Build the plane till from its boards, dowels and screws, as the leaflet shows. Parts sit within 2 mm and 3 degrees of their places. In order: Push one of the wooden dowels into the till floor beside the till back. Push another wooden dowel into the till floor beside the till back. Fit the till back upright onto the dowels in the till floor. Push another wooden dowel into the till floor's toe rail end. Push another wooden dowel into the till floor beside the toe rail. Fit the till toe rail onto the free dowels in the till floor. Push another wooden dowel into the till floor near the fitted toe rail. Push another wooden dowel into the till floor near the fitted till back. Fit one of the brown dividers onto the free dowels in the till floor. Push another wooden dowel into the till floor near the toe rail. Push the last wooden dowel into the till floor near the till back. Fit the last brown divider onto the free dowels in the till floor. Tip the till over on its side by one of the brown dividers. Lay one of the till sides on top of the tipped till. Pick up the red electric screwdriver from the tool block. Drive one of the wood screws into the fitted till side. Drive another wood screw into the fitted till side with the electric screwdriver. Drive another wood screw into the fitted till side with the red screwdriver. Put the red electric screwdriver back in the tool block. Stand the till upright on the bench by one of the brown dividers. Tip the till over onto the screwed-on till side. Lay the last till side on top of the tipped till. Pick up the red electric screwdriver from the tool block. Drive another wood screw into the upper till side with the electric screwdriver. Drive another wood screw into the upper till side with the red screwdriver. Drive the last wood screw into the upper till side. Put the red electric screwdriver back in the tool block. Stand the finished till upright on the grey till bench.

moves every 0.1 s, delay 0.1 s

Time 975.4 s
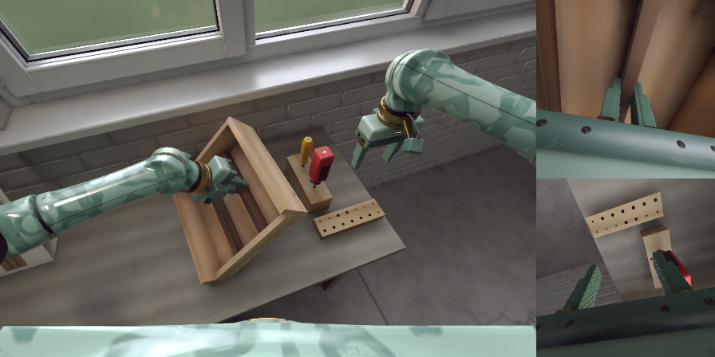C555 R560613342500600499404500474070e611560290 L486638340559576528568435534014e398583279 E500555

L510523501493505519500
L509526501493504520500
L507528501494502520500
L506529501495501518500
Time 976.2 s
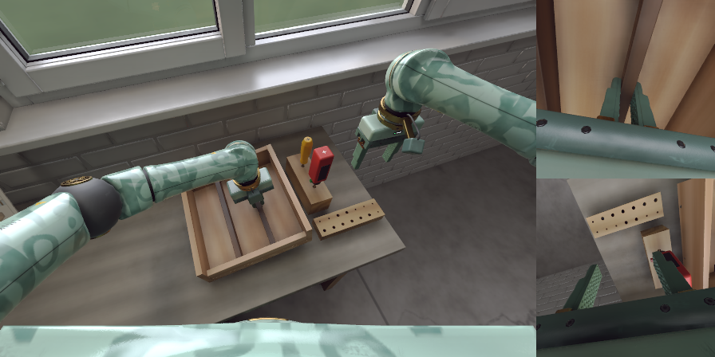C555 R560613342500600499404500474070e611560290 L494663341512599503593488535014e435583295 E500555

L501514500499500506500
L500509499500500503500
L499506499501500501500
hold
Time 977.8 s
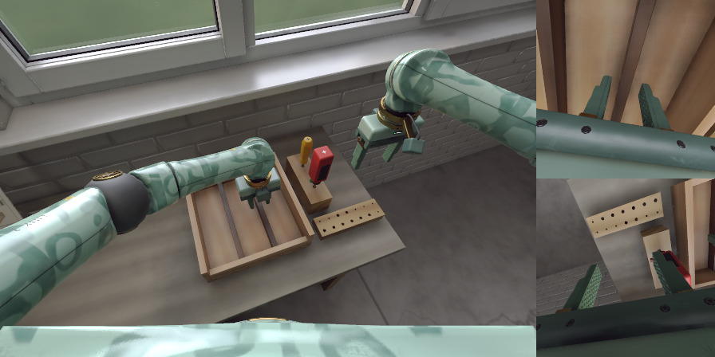C555 R560613342500600499404500474070e611560290 L494661341501600499594500535038e444582297 E500555

L472463492500501492500e442487501
L459465488499502488500
L450466485499502485500
L447466484499502485500
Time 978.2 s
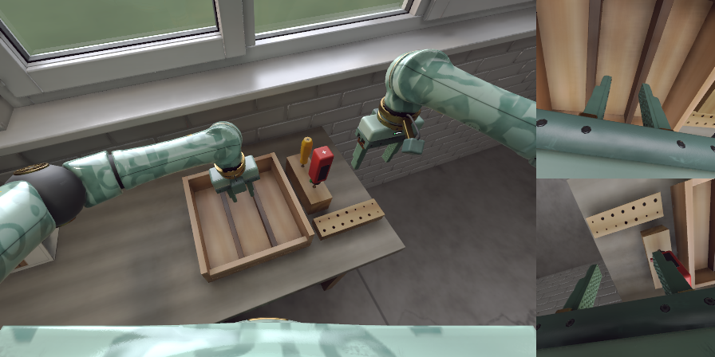C555 R560613342500600499404499474070e611560290 L481646338514599500594487533038e420577297 E500555

L447466484500503484500
L447466484500503484500
L447467484500502485500
L449468485500502485500
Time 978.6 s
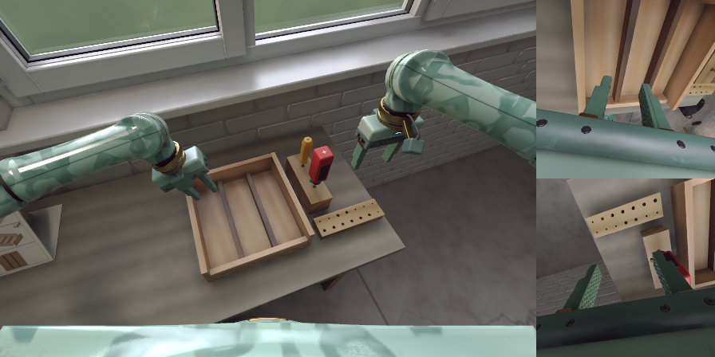C555 R560613342500600499404499474070e611560290 L457629331538592500588463529038e386569279 E500555

L459473488500502488500
L472482492500502492500
L486491496500501495500
hold
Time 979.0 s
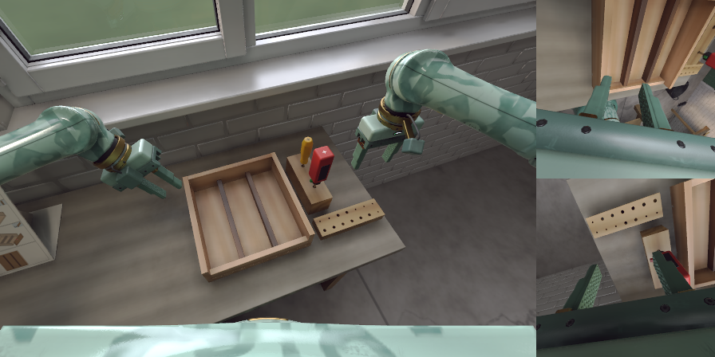C555 R560613342500600500404500474070e611560290 L444621328550587500584452526038e377563269 E500555

hold
hold
hold
hold
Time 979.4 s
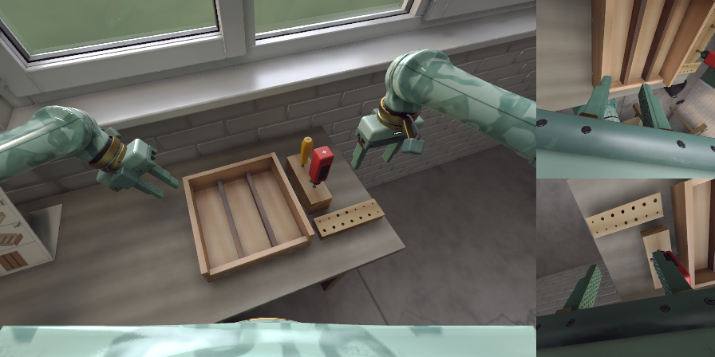C555 R560613342500600499404500474070e611560290 L444621328551586500583451526038e376563268 E500555

hold
hold
hold
hold
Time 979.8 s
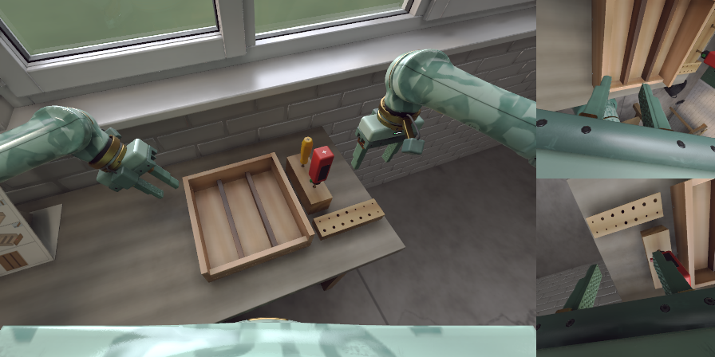C555 R560613342500600499404500474070e611560290 L444621328551586500583451526038e376563268 E500555

done
